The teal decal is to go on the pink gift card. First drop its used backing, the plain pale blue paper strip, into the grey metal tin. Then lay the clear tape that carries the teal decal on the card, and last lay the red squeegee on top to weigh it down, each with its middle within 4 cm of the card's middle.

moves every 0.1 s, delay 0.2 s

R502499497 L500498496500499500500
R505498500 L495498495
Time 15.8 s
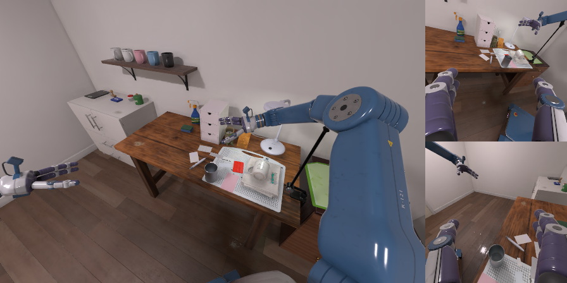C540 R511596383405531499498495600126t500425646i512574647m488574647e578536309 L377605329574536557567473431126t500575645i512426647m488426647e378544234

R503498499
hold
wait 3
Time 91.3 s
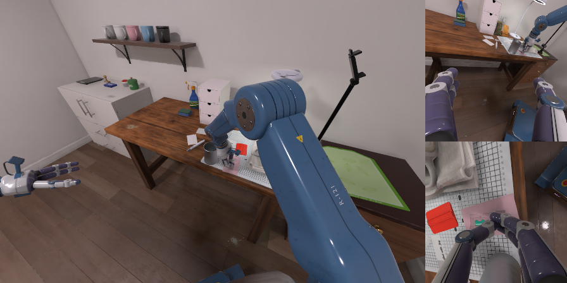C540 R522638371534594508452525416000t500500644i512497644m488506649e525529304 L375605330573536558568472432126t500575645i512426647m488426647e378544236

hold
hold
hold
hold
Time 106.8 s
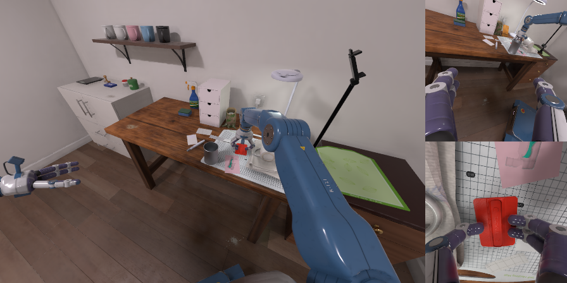C540 R543645405500600503403500523036t500473629i512526630m488526631e550559324 L375605330573536558568472432126t500575645i512426647m488426647e378544236

hold
hold
Rt500505500i500495500m500495500
hold
Rm500495500
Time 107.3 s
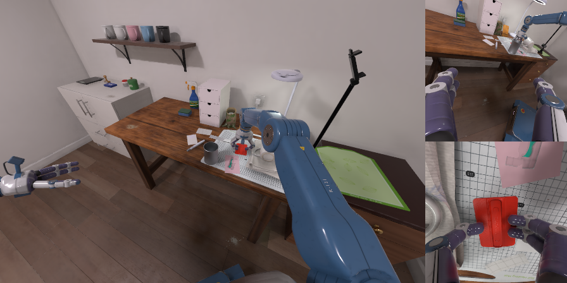C540 R543645406500600503403500523036t500473629i512526630m488526631e550559324 L375605330573536558568472432126t500575645i512426647m488426647e378544236

Rt500503500i500495500m500495500
Ri500495500m500495500
Rt500502500m500495500
Rt500503500i500495500m500495500
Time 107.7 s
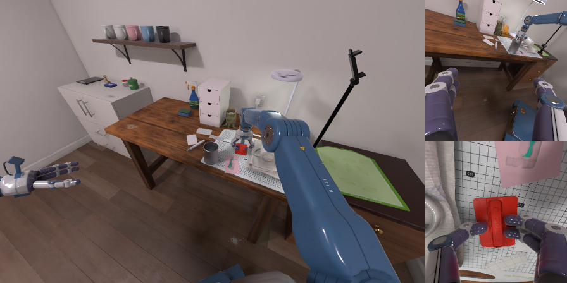C540 R543645406500600503403500523025t500478630i512520630m488519631e550559324 L375605330573536558568472432126t500575645i512426647m488426647e378544236

Rt500504500i500495500m500495500
Rt500504500m500495500
Rt500499500i500495500m500499500
Rt500501498i500499499m500498498
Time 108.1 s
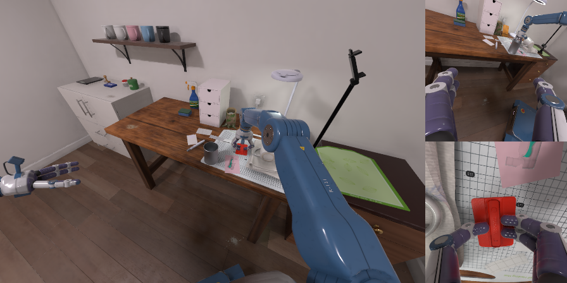C540 R543645406500600503403500523017t500481630i512515631m488515631e550559324 L375605330573536558568472432126t500575645i512426647m488426647e378544236

R502500492t500503497i500498498m500497497
R502497492m500498499
R502494491t500505498i500498499m500497499
R502490491
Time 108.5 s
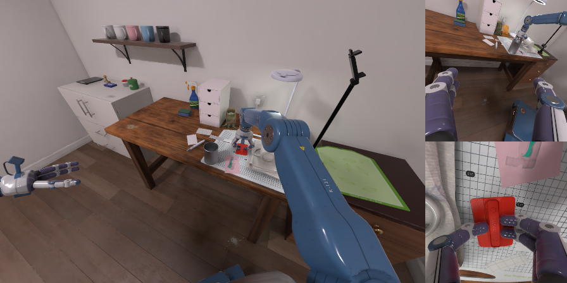C540 R543645406500600503403500523017t500480629i512514630m488514630e550559324 L375605330573536558568472432126t500575645i512426647m488426647e378544236

R501487490i500497499m500496499
R497479486
R492475478
R486480467
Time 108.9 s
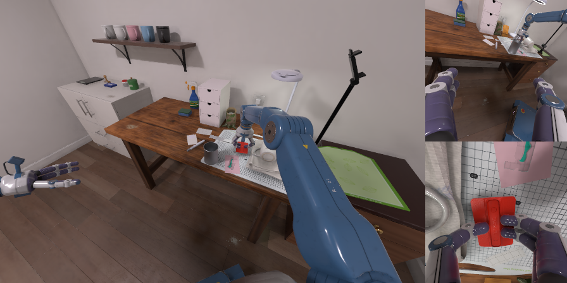C540 R542640405500600503403500523017t500480629i512514631m488514631e551556323 L375605330573536558568472432126t500575645i512426647m488426647e378544236

R483490461
R480495460
R480499460
R481504461
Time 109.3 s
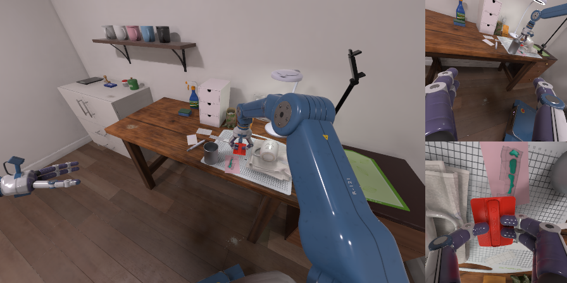C540 R536634393500600503403500523017t500480630i512514631m488514631e551540316 L375605330573536558568472432126t500575645i512426647m488426647e378544236

R483510465
R489516476499500500500
R496518489
R500516496
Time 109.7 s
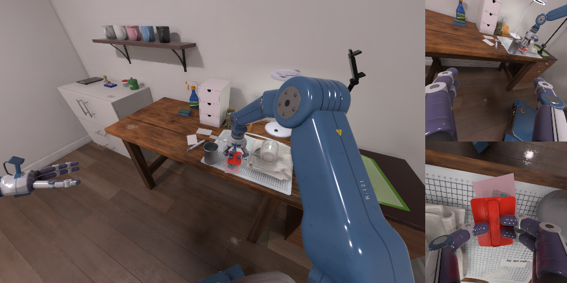C540 R527637378501600503403500523017t500480630i512514631m488514631e547530310 L375605330573536558568472432126t500575645i512426647m488426647e378544236

R501511498
R501507497
R501503498
R501501498
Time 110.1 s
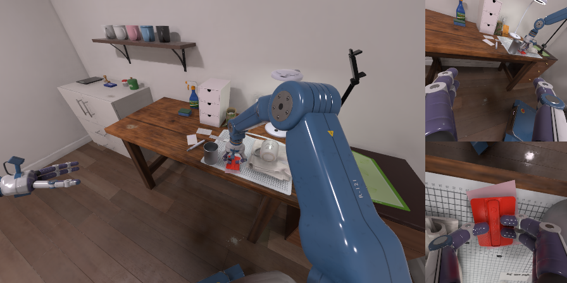C540 R526643377501600502403500523017t500480630i512514631m488514631e545532311 L375605330573536558568472432126t500575645i512426647m488426647e378544236

hold
hold
hold
R502499499
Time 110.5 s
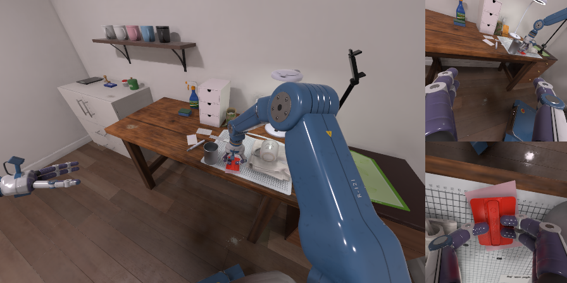C540 R526644377501600502403500523017t500480630i512514630m488514631e545532311 L375605330573536558568472432126t500575645i512426647m488426647e378544236

hold
hold
hold
hold
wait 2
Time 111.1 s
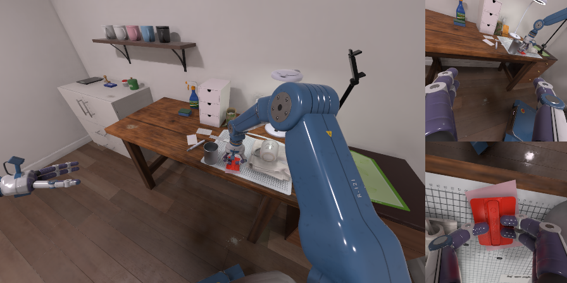C540 R527644377501600502403500523017t500480630i512514630m488514631e546533312 L375605330573536558568472432126t500575645i512426647m488426647e378544236

Rt500504498m500497498
R501499498t500502499i500499499m500499499
Rt500499500i500501500m500501500
Rt500497500i500503500m500503500
Rt500494500i500505500m500505500
Rt500494500i500510501m500509500
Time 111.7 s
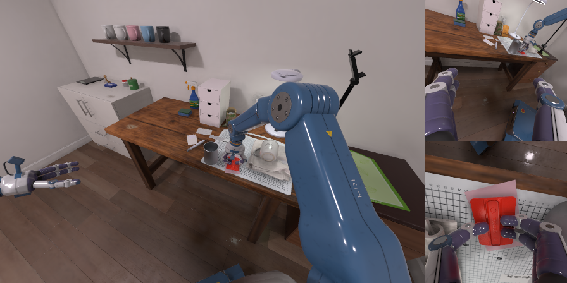C540 R527644377501600502403500523017t500480630i512514630m488514631e545533311 L375605330573536558568472432126t500575645i512426647m488426647e378544236

Ri500510501
Rt500499500i500509501
Rt500502500
hold
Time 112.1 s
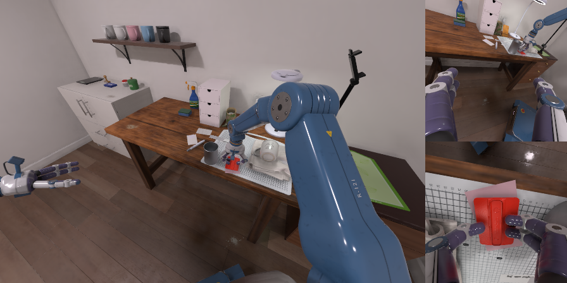C540 R527644377501600502403500523031t500474630i512523630m488522631e545533311 L375605330573536558568472432126t500575645i512426647m488426647e378544236

R501498498
R502491498i500500501
R502481498
R503468497i500497500
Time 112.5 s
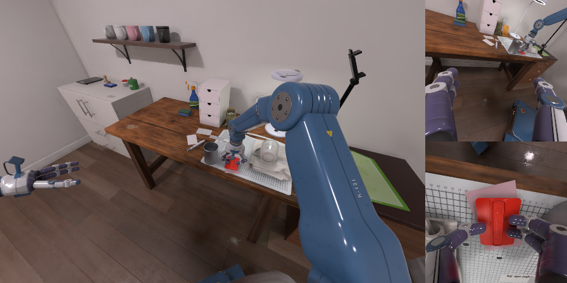C540 R527643377501600502403500523032t500476630i512527631m488523631e545532311 L375605330573536558568472432126t500575645i512426647m488426647e378544236

R503460496
R503456495505500498500
R502456495511500497500i500498500
R502457493515500496500
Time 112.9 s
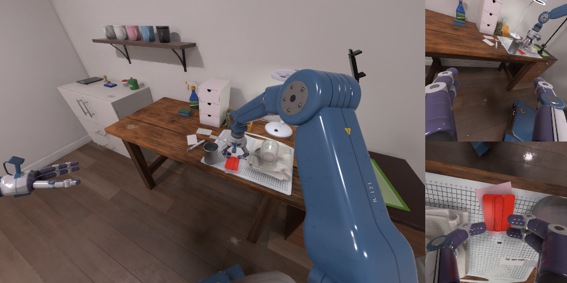C540 R527630376501600503403500523031t500476630i512525631m488524631e548526307 L375605330573536558568472432126t500575645i512426647m488426647e378544236

R502459492517500496500
R502460491517500496500
R502461491517501496500
R502461491517501496500
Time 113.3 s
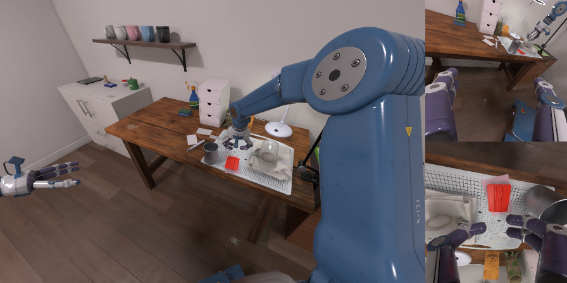C540 R528613374506597525403500523030t500476630i512523631m488524631e549513293 L375605330573536558568472432126t500575645i512426647m488426647e378544236

R502461491517500496500
R502466492515500496500
R502472493512500497500
R501483496507500498500
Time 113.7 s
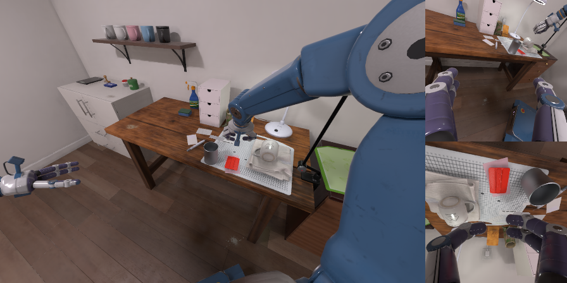C540 R528596372511587548403500523030t500476630i512523631m488524631e547504276 L375605330573536558568472432126t500575645i512426647m488426647e378544236

R501493498503500499500
hold
hold
hold
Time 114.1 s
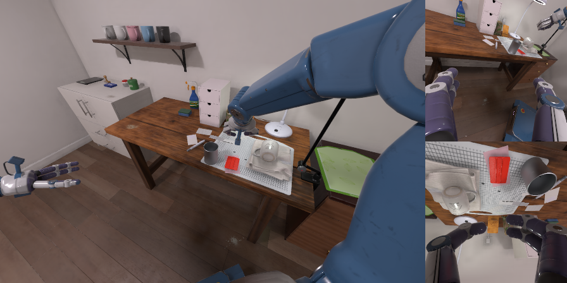C540 R528590371514582556403500523030t500476630i512523631m488524631e545501268 L375605330573536558568472432126t500575645i512426647m488426647e378544236

hold
hold
hold
hold
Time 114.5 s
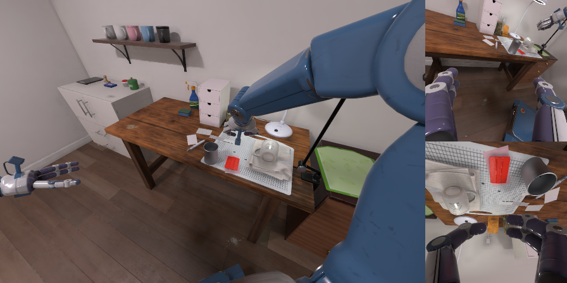C540 R528590371514582556403500523030t500476630i512523631m488524631e545501268 L375605330573536558568472432126t500575645i512426647m488426647e378544236

hold
hold
hold
hold
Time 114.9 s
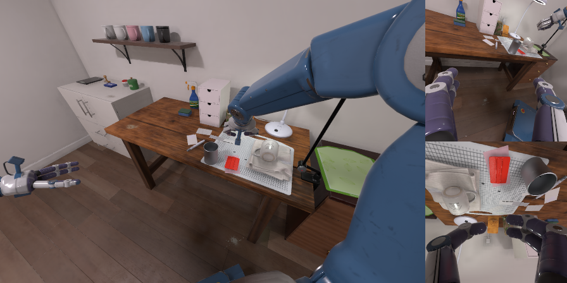C540 R528590371514582556403500523030t500476630i512523631m488524631e545501268 L375605330573536558568472432126t500575645i512426647m488426647e378544236

done
